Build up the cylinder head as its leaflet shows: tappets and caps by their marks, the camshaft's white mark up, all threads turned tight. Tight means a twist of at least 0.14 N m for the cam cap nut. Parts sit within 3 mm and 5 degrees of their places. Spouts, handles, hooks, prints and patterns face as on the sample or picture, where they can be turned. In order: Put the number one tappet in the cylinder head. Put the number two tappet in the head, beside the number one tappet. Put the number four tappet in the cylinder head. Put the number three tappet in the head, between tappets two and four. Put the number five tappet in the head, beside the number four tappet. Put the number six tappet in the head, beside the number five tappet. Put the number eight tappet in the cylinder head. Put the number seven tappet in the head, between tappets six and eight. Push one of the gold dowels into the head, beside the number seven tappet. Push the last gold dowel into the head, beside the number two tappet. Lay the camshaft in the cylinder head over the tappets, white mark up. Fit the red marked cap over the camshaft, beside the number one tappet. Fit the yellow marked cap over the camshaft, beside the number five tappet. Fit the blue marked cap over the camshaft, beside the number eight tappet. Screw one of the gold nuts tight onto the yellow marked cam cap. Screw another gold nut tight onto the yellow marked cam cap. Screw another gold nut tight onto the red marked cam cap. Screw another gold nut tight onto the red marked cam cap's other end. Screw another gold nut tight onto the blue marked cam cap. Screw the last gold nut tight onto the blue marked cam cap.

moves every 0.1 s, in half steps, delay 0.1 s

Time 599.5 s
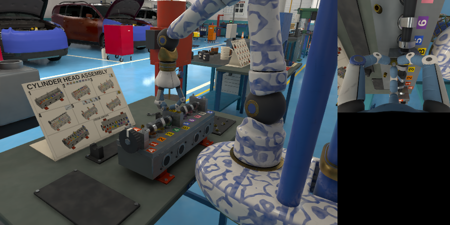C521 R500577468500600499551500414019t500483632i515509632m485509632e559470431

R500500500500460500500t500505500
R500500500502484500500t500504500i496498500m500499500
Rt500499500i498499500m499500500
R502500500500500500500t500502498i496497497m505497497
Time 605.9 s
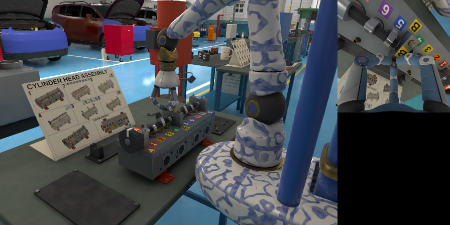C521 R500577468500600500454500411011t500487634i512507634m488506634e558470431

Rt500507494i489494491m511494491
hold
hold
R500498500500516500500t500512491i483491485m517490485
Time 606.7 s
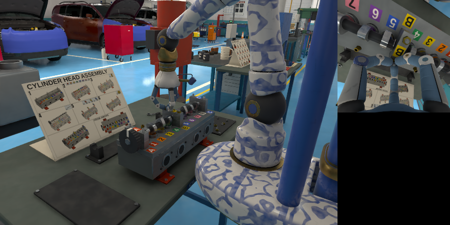C521 R500577468500600500429500429008t500489631i511505632m490507632e558470431

R500498500500592500500
R500498500500586500500
R500498500500578500500
R500498500500568502500
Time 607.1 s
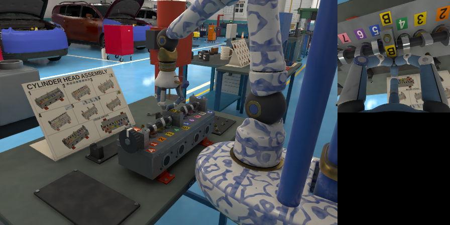C521 R500577468500600499401500486008t500489631i511505632m490507632e558470431

R500498500500562502500
R500498500500558500500
R500498500500556500500
R500498500500556500500
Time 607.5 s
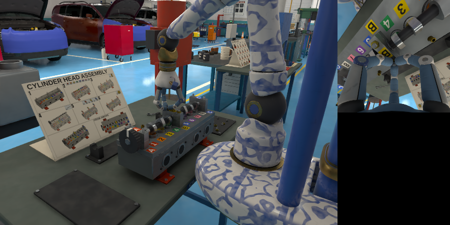C521 R500577468500600499405500531008t500489631i511505632m490507632e558470430

R500498500500556500500
R500498500500556500500
R500498500500558500500t500520483i471487470m525482469
R500498500500556500500
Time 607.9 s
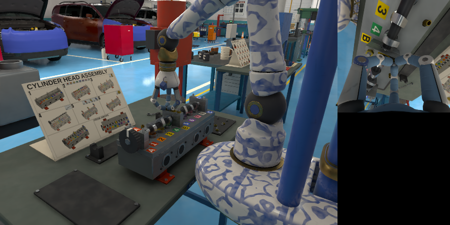C521 R500577468500600499425501567008t500489631i511505632m490507632e557470430

R500498502500556500500
R500498502502556502500
R500498500502558502500
R500498502500558500500
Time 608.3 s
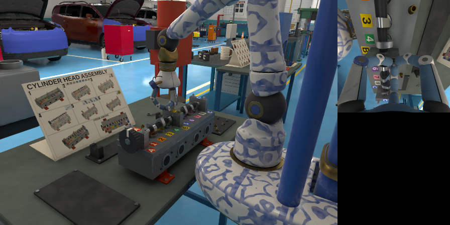C521 R500577468500600499459500591008t500489632i511505632m490507632e557470430

R500498502500556500500
R500498502500556500500i471488469m525481468
R500498502500556500500
R500498502500556500500
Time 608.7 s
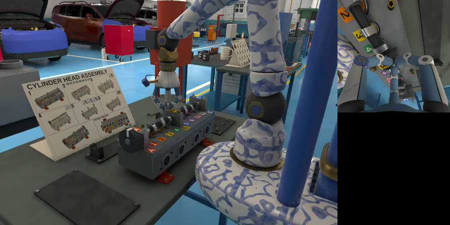C521 R500577468500600499500501600008t500489632i511505632m490507632e557470430

R500498502500556500500
R500498502500556500500
R500498502502556500500
R500498502502556500500
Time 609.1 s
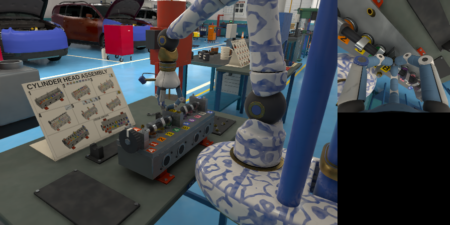C521 R500577468500600499540501591008t500489632i511505632m490507632e557470430

R500498502500556500500
R500498502500556500500
R500498502500558500500
R502498502500558500500
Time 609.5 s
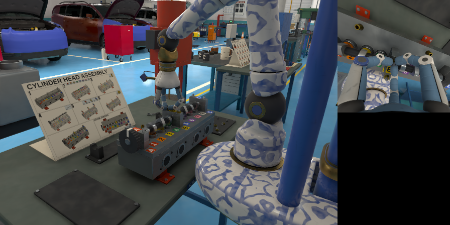C521 R500577468500600499574501567008t500489632i511505632m490507632e557470429

R502498502500556500500
R502498502502556500500i470489469m524480467
R502498502502556500500
R502498502500556500500
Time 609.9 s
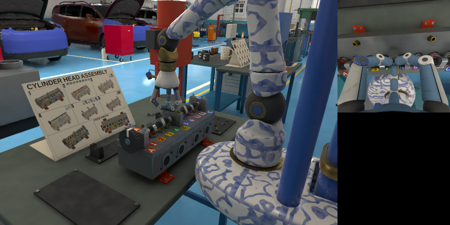C521 R500577468500600500595501531008t500489632i511505632m490507632e557470429

R502498502500554500500
R500500500500484500500
hold
hold
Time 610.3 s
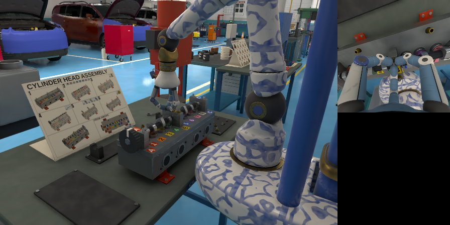C521 R500577468499600500598501521008t500489632i510506632m489506633e557470429

R502500500
hold
R502500500500502500500
R502498500500512500500
R504498500500522500500
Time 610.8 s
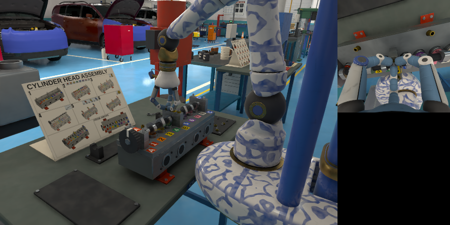C521 R500577468499600499598501521008t500489632i510506632m489506633e557470429

R504498500500524500500
R502498500500522498500
hold
hold
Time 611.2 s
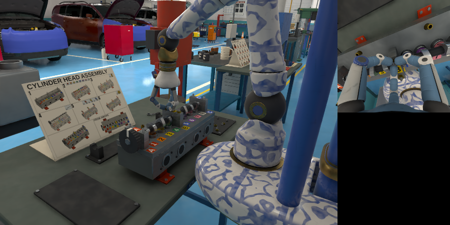C521 R500577468500600499600500505008t500489632i511505632m490506632e557470429

hold
R502498500500510500500
R502498500500520500500i470490469
R502498500500526500500
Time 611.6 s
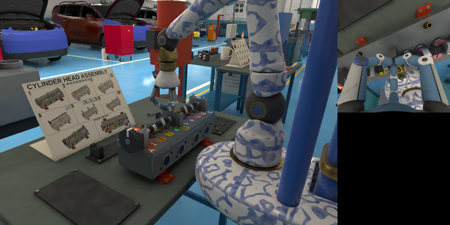C521 R500577468500600499600500501008t500489632i511505632m490506632e557470429

R502498500500526500500
hold
hold
R502498500500504500500
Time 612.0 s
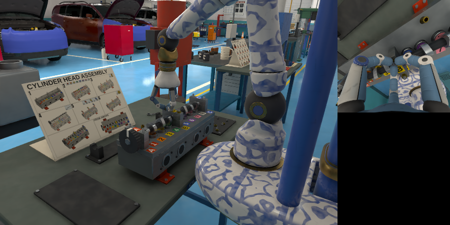C521 R500577468500600499599500489008t500489632i511505632m490506632e557470429

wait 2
R502496500t500516488i476490478m520483476
R502494500t500506496i490497494m508493493
R502492500t500499500i500501500m500501500
R502488500i500501500m500501500
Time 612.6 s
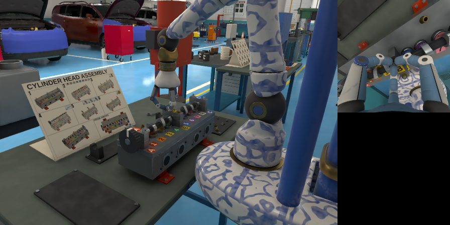C521 R500577468500600499599500488008t500488633i511505633m490506632e557470429

R502486500i501500500m499501500
R500486500t500499499i502501500m498501500
R500492500t500494500i506504500m494503500
Rt500493500i506504500m494503500
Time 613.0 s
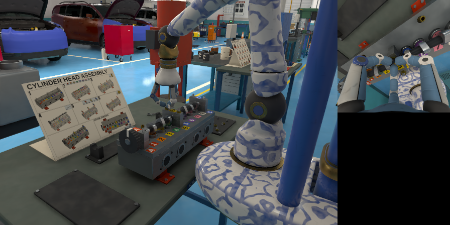C521 R500574468500600499599500487010t500487632i511506633m489507632e558470428

hold
hold
R500478500500492500500i501501500
R500456500500484500500
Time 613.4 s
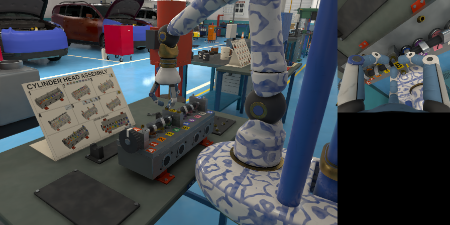C521 R500574468500600499599500487023t500480632i517509633m484509632e558470427

R500442500500470500500
R500438500500456500500
R500428502500446500500
R502422504500440500500
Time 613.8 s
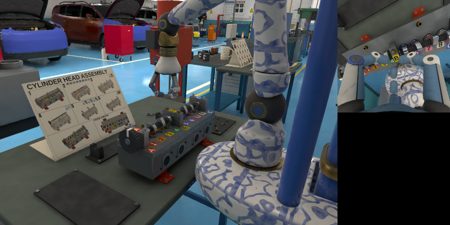C521 R500563468500600500600500508024t500480632i517510633m483510632e562469424

R510420515500434500500
R521426530500434498500
R533442547500434498500
R541462560500434498500
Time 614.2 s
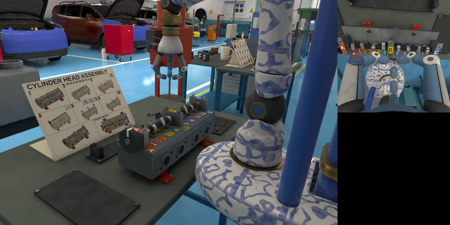C521 R502546471499600500585501553024t500480632i517510633m483510632e566469421

R546480567500434498500
R548492571500434500500
R548498571500432500500
R548500571500432498500
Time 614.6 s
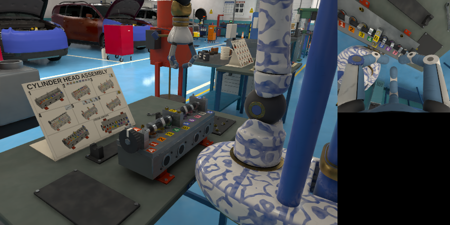C521 R512541485499600499550501586024t500480632i517510633m483510632e566469424

R548502571500432498500
R548500571500434500500
R550500571502434500500
R550500571502432500500
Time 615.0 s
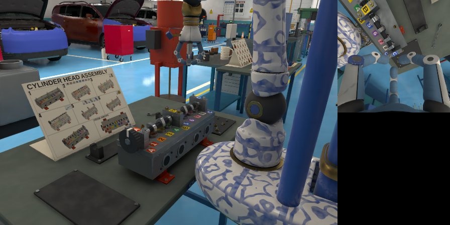C521 R522541500499600499503501600024t500480632i517510633m483510632e563470430

R548502571500432500500
R548506571500434498500
R546518567502434498500
R543532562502432500500
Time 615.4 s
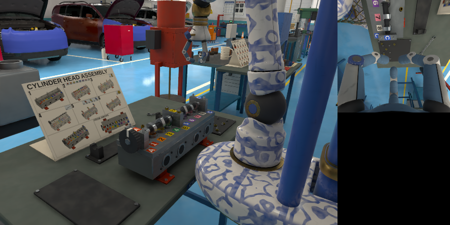C521 R532541516499600498456501590024t500480632i517510633m483510632e560472439

R536552550502432500500
R524570536500434500500
R512580519500434500500
R505582508502432500500
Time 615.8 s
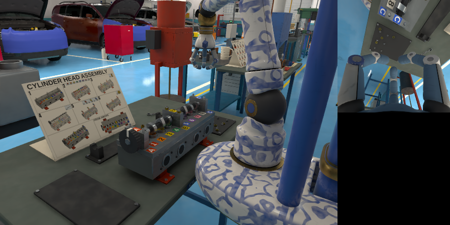C521 R540552527499600499419500558024t500480632i517510633m483510632e559475449

R502584502502432500500
R500586500502432500500
R500586500500434500500
R500586500500434500500
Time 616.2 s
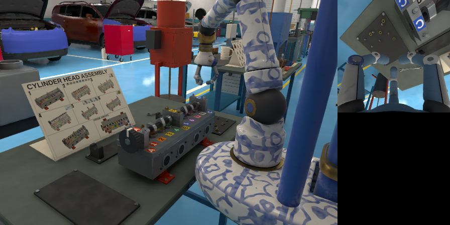C521 R541570528500600499401500512024t500480632i517510633m483510632e558477454

R500584500500434500500
R498584500502434500500
R500586500502434502500
R500584498500434500500e513526543
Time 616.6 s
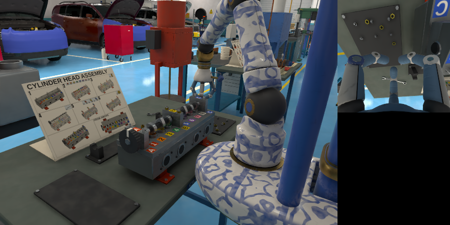C521 R541589528500600499407500464024t500480632i517510633m483510632e558481461

R500576500500438500500e513528543
R500568500500446500500
R500556500502460500500
R500542500502472502500
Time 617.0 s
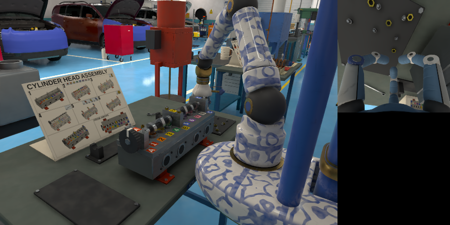C521 R541606528500600499432499427024t500480632i517510633m483510632e560487471

R500524498500484502500
hold
hold
hold
